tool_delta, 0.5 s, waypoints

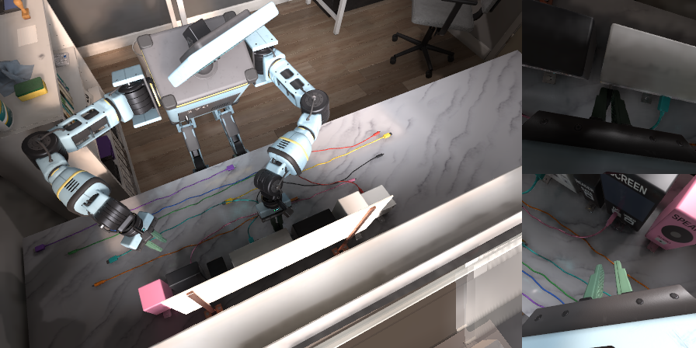R -333 971 294, 39 91 -14, -33 0 -94, 20. L 57 1026 373, 17 91 -38, -91 0 -42, 10. Base. Camera 1069, 0 87 50, 100 0 0

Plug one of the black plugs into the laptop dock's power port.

R500501500 L512500505500500502491 B500500500
